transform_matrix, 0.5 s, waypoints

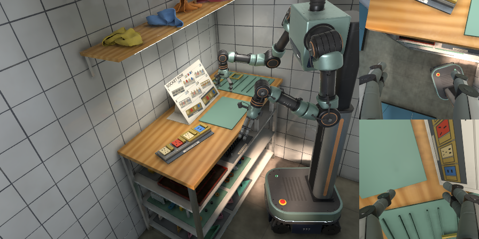R 493 -353 88, 0 0 -100, 74 -67 0, 97, tips 0 -58 146, 12 57 147, -12 57 147. L 384 248 168, 29 0 -96, -35 -93 -11, 126, tips 0 75 145, 12 -74 147, -12 -74 147. Base. Camera 462 1349 1011, 19 -81 -56, -98 -12 -15
right matrix: 0.674 0.739 0.002 0.493 0.739 -0.674 -0.001 -0.353 0.001 0.003 -1.000 0.088; gripper: 0.097; thumb: 0.000 -0.058 0.146; index: 0.012 0.057 0.147; middle: -0.012 0.057 0.147
left matrix: 0.890 -0.349 0.295 0.384 -0.365 -0.931 0.000 0.248 0.274 -0.108 -0.956 0.168; gripper: 0.126; thumb: 0.000 0.075 0.145; index: 0.012 -0.074 0.147; middle: -0.012 -0.074 0.147
base: 0.000 0.000 0.000

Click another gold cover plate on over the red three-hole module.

right matrix: 0.576 0.818 0.000 0.427 0.818 -0.576 0.002 -0.541 0.002 -0.001 -1.000 0.087; gripper: 0.098; middle: -0.012 0.057 0.146
left matrix: 0.890 -0.349 0.294 0.384 -0.365 -0.931 0.000 0.247 0.273 -0.107 -0.956 0.168
